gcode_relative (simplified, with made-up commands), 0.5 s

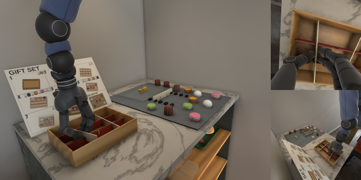R 411 -671 906, -6 -4 -100, -72 -69 7, 4, tips 0 -13 177, 15 13 178, -15 12 178. Base. Camera 308 -107 1225, -18 -94 -30, -98 21 -6

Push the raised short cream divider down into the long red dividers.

G91 G1 X2.3 Y0.4 Z0.9 A0.1 B0.1 C-3.6 S0.0
M100 (thumb) 0.0 18.1 -9.3
M100 (index) 0.0 -12.9 -5.5
M100 (middle) 0.0 -13.5 -6.2
